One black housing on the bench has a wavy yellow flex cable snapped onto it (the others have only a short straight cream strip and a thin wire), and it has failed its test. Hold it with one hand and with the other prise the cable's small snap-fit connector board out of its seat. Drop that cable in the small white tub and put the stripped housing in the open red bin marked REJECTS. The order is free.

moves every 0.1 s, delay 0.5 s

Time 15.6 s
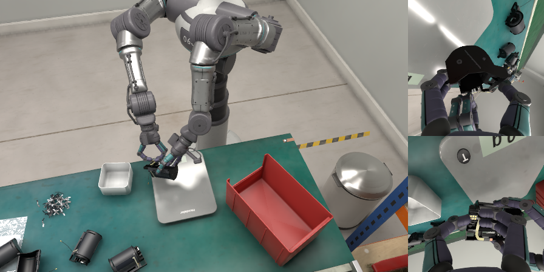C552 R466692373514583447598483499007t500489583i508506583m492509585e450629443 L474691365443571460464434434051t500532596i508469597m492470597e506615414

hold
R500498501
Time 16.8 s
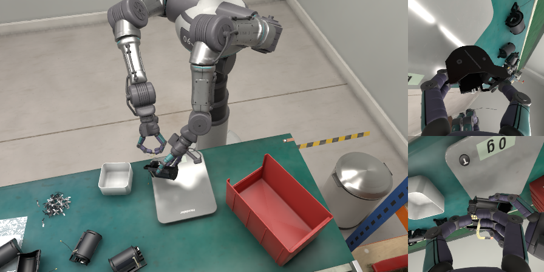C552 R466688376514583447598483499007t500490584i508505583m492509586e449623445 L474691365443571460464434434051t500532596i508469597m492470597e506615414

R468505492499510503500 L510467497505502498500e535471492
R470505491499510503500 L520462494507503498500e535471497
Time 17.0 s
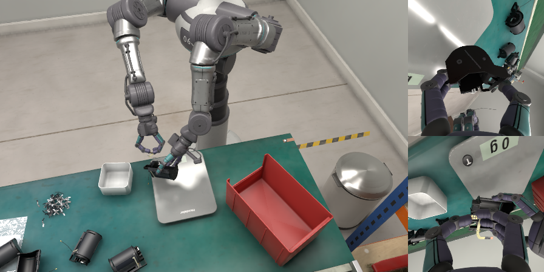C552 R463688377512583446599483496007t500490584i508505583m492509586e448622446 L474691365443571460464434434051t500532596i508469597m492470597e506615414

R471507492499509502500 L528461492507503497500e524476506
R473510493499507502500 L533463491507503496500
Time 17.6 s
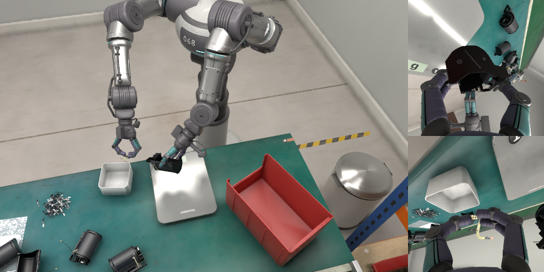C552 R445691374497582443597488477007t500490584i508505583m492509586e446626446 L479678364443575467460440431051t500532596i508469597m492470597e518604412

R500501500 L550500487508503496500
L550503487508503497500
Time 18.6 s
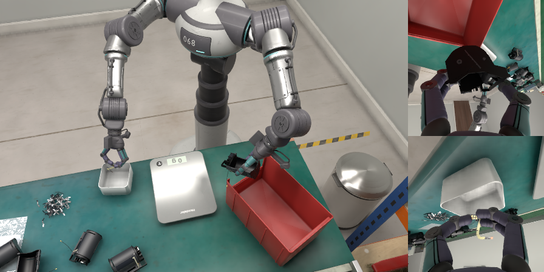C552 R436698372492582443595489470007t500490584i508505583m492509586e444636444 L529667351453588496445468423051t500532596i508469597m492470597e540606403

L500543500
L500532501
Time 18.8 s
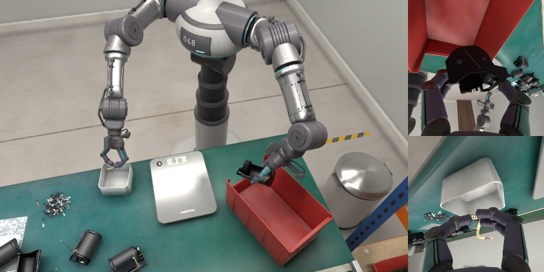C552 R436698372492582443595489470007t500490584i508505583m492509586e444636444 L538673349456590502443473422051t500532596i508469597m492470597e545613398

L500520501
L500509500
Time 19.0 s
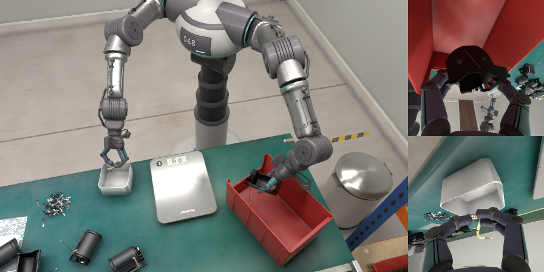C552 R436698372492582443595489470007t500490584i508505583m492509586e444636444 L542683348456590504442475422051t500532596i508469597m492470597e547620395

L500502500
hold
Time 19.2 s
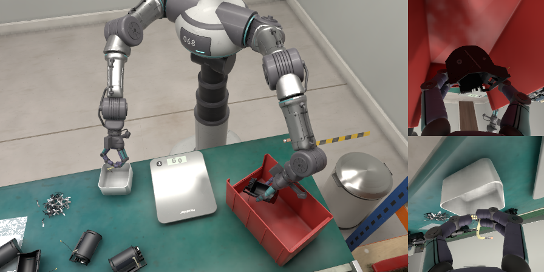C552 R436698372492582443595489470007t500490584i508505583m492509586e444636444 L542694348456590503442475422051t500532596i508469597m492470597e548627393

hold
hold
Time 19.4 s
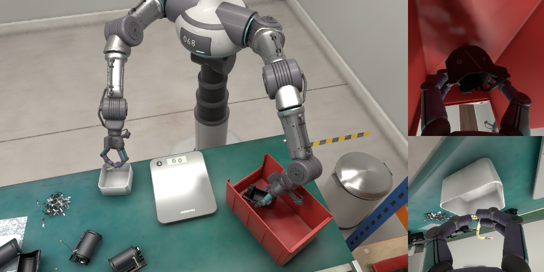C552 R436698372492582443595489470007t500490584i508505583m492509586e444636444 L542702348456590503442475422051t500532596i508469597m492470597e548633392

Lt500480497i500518497m500517497
Rt500498501i500505502m500500499 Lt500492500i500507500m500507500
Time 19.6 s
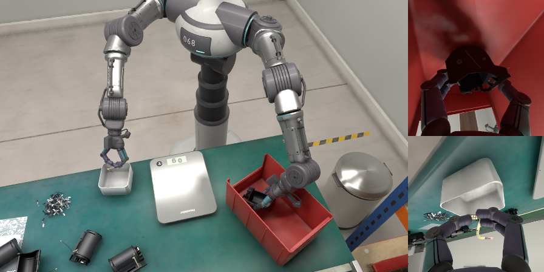C552 R436698372492582443595489470007t500490584i508505583m492509586e444636444 L542704348456590503442475422051t500532596i508469597m492470597e548635391

R500499500t500490502i500515503m500510501 L500499500t500501500i500499500m500499500
Rt500484500i500521502m500518500
Rt500484500i500518501m500518501
Rt500488500m500512500 Lt500501500i500499500m500499500
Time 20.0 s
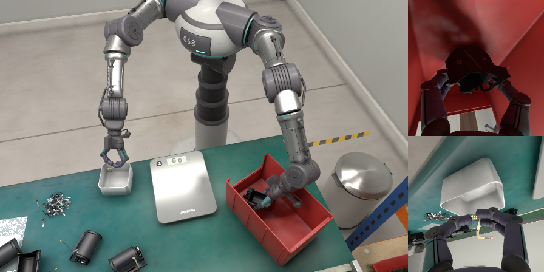C552 R436698372492582443595489470007t500490584i508505583m492509586e444636444 L542704348456590503442475422052t500532596i508468597m492470597e548634391

Rt500494500 Lt500502500i500498500m500498500
Lt500507500i500494500m500494500
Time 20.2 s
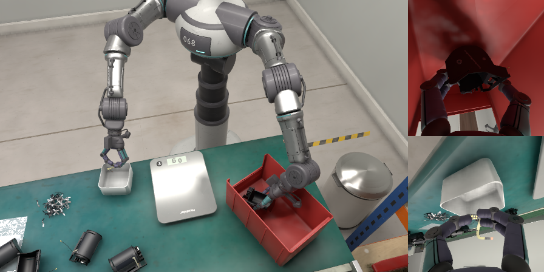C552 R436698372492582443595489470013t500487585i508510585m492511586e444636444 L542704348456590503442475422054t500533596i508467597m492469597e548634391

Lt500507500i500493500m500492500
Ri500501500 Li500495500
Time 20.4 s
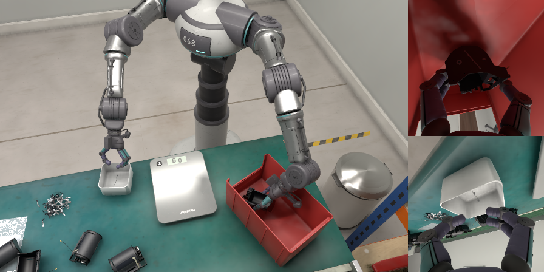C552 R436698372492582443595489470031t500478585i508521586m492520586e444636444 L542704348456590503442475422056t500534596i508467597m492468597e548634391

Lt500502500i500498500
hold
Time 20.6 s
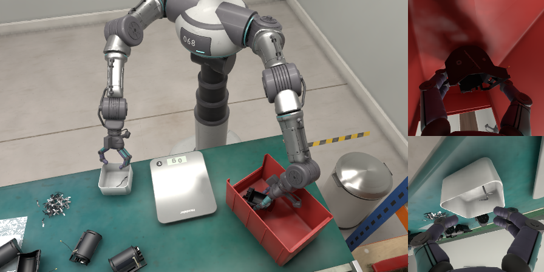C552 R436698372492582443595489470046t500471585i508527586m492528586e444636444 L542704348456590503442475422057t500535596i508466597m492467597e548634391

hold
hold
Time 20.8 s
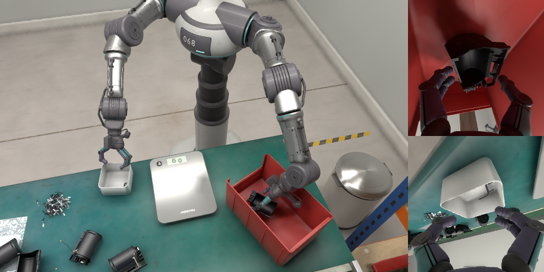C552 R436698372492582443595489470047t500470584i508528586m492529586e444636444 L542704348456590503442475422066t500540596i508461597m492463597e548634391

hold
R500499500
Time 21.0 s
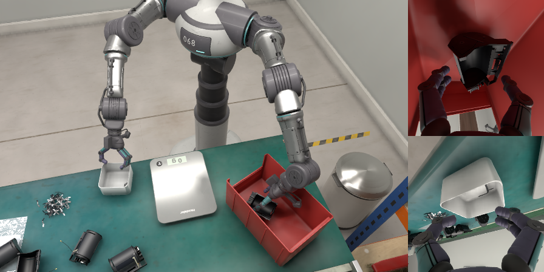C552 R436698372492582443595489470047t500470584i508529586m492529586e444636444 L542704348456590503442475422071t500541596i508460597m492460597e548634391

R501497501 L500498500
R501489503 L500488500
R501478505 L500476501
R500468507 L500464501e495475504
R501463508 L499456500
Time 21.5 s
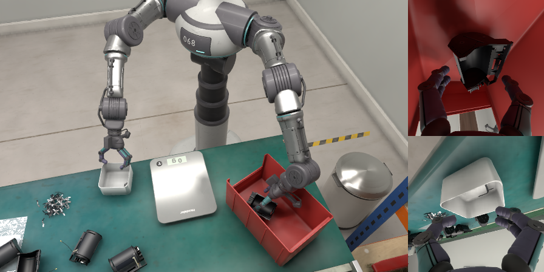C552 R436698372492582443595489470047t500470584i508529586m492529586e444636444 L542704348456590503442475422071t500542596i508460597m492460597e548634391

R501466507 L500452500
R501472506 L500452500
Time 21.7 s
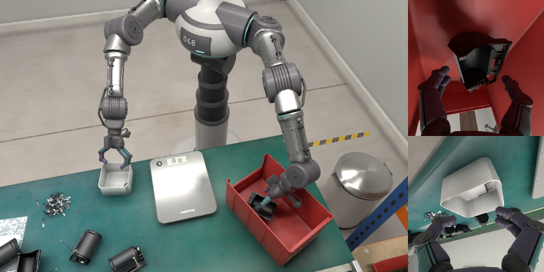C552 R436696372492582443595489470047t500470584i508529586m492529586e444633445 L542702348456590503442475422071t500542596i508460597m492460597e548633392

R501483504 L500458500
R500494502 L500465500
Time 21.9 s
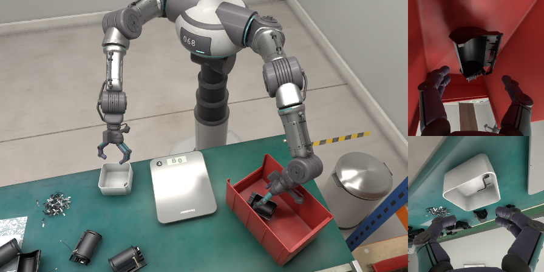C552 R437691373492582443595489470047t500470584i508529586m492529586e443630445 L542697348456590503443475422071t500542596i508460597m492460597e548630392

R500499500 L500479500
hold
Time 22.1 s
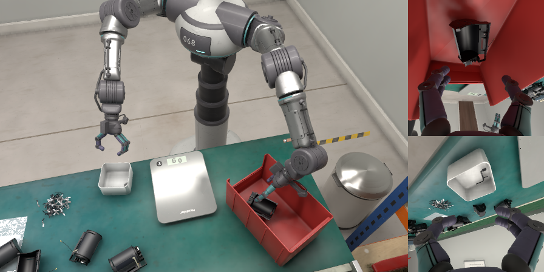C552 R437683375492582443595489470047t500470584i508529586m492529586e443623448 L542686348456590503442475422071t500542596i508460597m492460597e547624393

hold
hold
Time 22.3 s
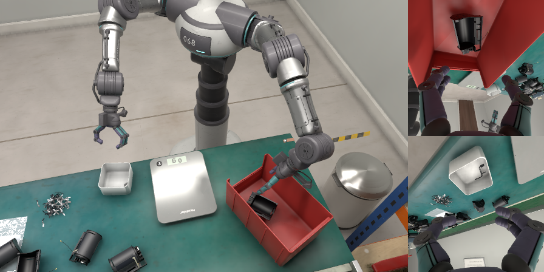C552 R437677376492582443595489470047t500470584i508529586m492529586e443617450 L542674348456590503443475422071t500542596i508460597m492460597e546616397

L500500501
hold
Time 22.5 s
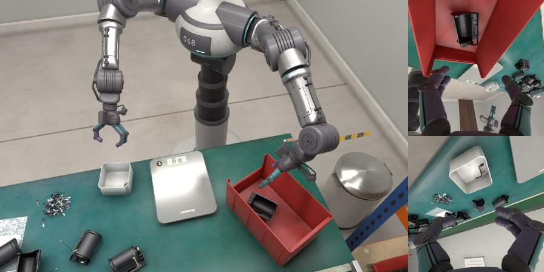C552 R437677376492582443595489470047t500470584i508529586m492529586e443617450 L542669348456590503443475422071t500542596i508460597m492460597e546614398

hold
hold
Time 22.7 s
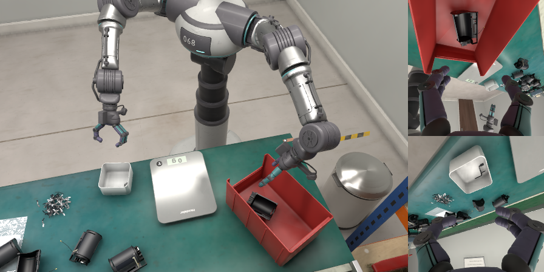C552 R437677376492582443595489470047t500470584i508529586m492529586e443617450 L542669348456590503442475422071t500542596i508460597m492460597e546614398

hold
hold
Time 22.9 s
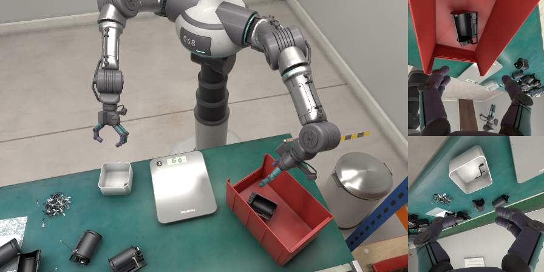C552 R437677376492582443595489470047t500470584i508529586m492529586e443617450 L542669348456590503442475422071t500542596i508460597m492460597e546613398

hold
hold
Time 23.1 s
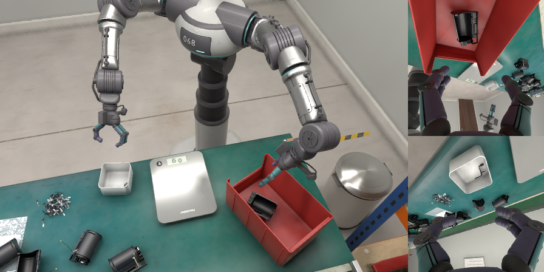C552 R437677376492582443595489470047t500470584i508529586m492529586e443617450 L542669348456590503442475422071t500542596i508460597m492460597e546613398

hold
hold
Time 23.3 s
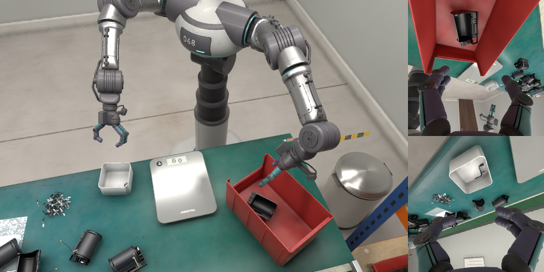C552 R437677376492582443595489470047t500470584i508529586m492529586e443617450 L542669348456590503442475422071t500542596i508460597m492460597e546613398

done
